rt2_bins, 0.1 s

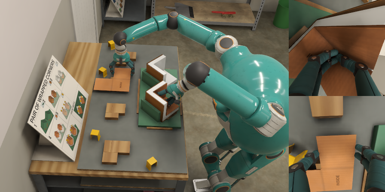R 568 -417 41, -4 -3 -100, -99 16 3, 90, tips 0 -53 146, 12 54 147, -12 53 146. L 417 -127 83, 67 -12 -74, 73 -12 68, 0, tips 0 6 144, 12 -5 146, -12 -3 147. Base. Camera 687 930 1228, -13 -69 -71, -99 15 4

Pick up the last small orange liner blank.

0 128 128 128 128 128 128 105 128 126 128 128 130 128 128 129 128 123 129 136 129 135 128 255 128 128 128 128 128 128 128 128 128 128 128 128
